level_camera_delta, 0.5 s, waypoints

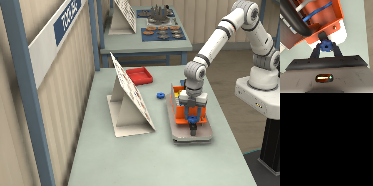R 208 786 1232, 0 100 0, 93 0 -36, 41. Camera 905, -1 47 88, 100 3 0

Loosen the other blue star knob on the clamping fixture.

R500499501500368501461
